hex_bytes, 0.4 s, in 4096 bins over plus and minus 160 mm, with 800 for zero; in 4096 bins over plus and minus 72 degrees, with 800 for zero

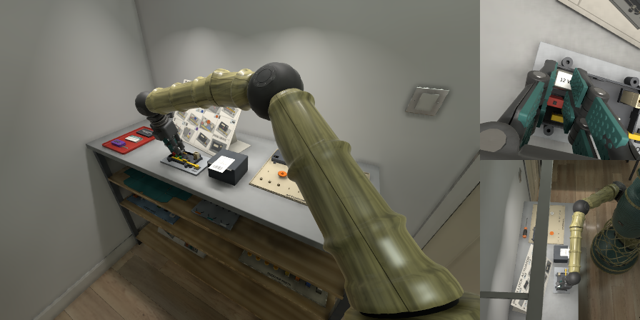R -278 438 758, 17 94 31, 87 0 -49, 19. Base. Camera 490, 0 55 83, 100 0 0

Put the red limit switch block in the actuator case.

7FC80F84A7FE8117FFFFF800800800
